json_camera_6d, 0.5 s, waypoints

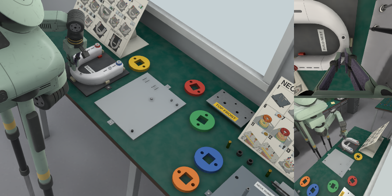R -317 -147 1508, -19 59 79, -73 46 -52, 9. Base. Camera 1093, 10 -68 -73
{"arm": {"position": [-0.317, -0.147, 1.508], "rotation": [0.661, 0.670, -0.338, -0.725, 0.456, -0.516], "gripper": 0.009}, "base": [0.000, 0.000, 0.000]}

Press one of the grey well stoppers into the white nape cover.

{"arm": {"position": [-0.317, -0.151, 1.504], "rotation": [0.661, 0.666, -0.346, -0.726, 0.450, -0.520], "gripper": 0.000}, "base": [0.000, 0.000, 0.000]}
